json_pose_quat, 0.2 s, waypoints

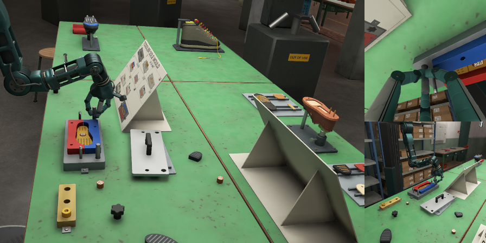R 418 -96 71, -13 17 -98, -99 -7 11, 6, tips 0 -7 149, 6 3 149, -18 10 153. Base. Camera -257 -1307 746, 62 65 -44, 75 -65 11
{"arm": {"position": [0.418, -0.096, 0.071], "rotation": [0.021, -0.725, 0.680, 0.106], "gripper": 0.006, "thumb": [0.000, -0.007, 0.149], "index": [0.006, 0.003, 0.149], "middle": [-0.018, 0.010, 0.153]}, "base": [0.000, 0.000, 0.000]}

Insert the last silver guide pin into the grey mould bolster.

{"arm": {"position": [0.418, -0.095, 0.074], "rotation": [0.019, -0.725, 0.680, 0.105], "gripper": 0.008, "thumb": [0.000, -0.008, 0.149], "index": [0.007, 0.003, 0.149], "middle": [-0.019, 0.010, 0.153]}, "base": [0.000, 0.000, -0.001]}
